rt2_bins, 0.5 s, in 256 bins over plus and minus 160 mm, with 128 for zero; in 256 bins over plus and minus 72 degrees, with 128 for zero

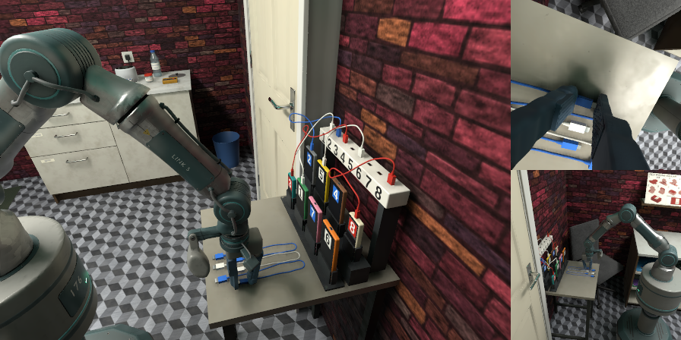R 582 -127 752, -6 0 -100, -100 -4 6, 25. Base. Camera 559 -602 1360, 15 84 -52, 97 -22 -6

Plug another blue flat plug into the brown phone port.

0 126 161 134 128 128 108 189 128 128 128
